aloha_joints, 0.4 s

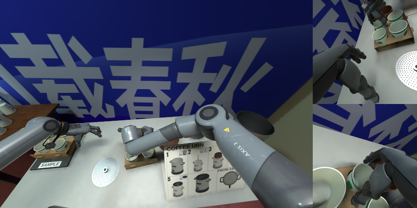R joints 85 5 -107 86 55 -84 138, 492 126 88, 0 -3 -100, 88 -47 1, 90, tips 17 -6 123, 28 100 124, 6 100 125, -13 41 67. L joints -34 72 21 120 95 -55 -39, 401 424 167, -1 0 -100, -73 69 1, 94, tips 17 8 123, 29 -102 124, 6 -102 125, -13 -41 66. Torso joints 661. Base. Camera 134 10 708, 75 9 -66, 12 -99 0
[-0.601, 1.249, 0.361, 2.093, 1.655, -0.966, -0.673, 0.98, 0.017, 0.008, 0.123, 0.029, -0.102, 0.124, 0.006, -0.102, 0.125, -0.013, -0.041, 0.066, 1.482, 0.090, -1.872, 1.500, 0.960, -1.467, 2.407, 0.93, 0.017, -0.006, 0.123, 0.028, 0.100, 0.124, 0.006, 0.100, 0.125, -0.013, 0.041, 0.067, 0.661, 0.000, 0.000, 0.000]

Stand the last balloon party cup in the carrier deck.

[-0.604, 1.250, 0.369, 2.097, 1.657, -0.970, -0.670, 0.97, 0.017, 0.008, 0.123, 0.029, -0.102, 0.125, 0.006, -0.102, 0.125, -0.013, -0.041, 0.065, 1.561, 0.170, -1.808, 1.618, 1.014, -1.520, 2.396, 0.95, 0.017, -0.007, 0.123, 0.028, 0.100, 0.124, 0.006, 0.101, 0.125, -0.013, 0.041, 0.067, 0.659, 0.000, 0.000, 0.000]
